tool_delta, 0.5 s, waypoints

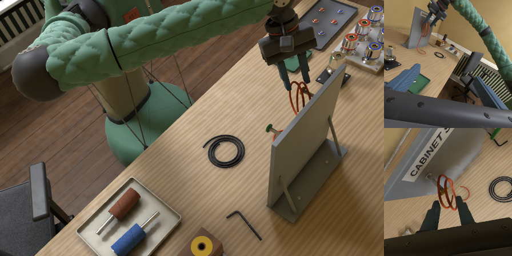R 157 653 593, 25 91 -33, -96 17 -23, 33. L 184 680 1073, -42 12 -90, -90 -20 39, 110. Camera 878, -10 80 59, 99 13 0

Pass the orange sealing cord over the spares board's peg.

R501500500500500500492
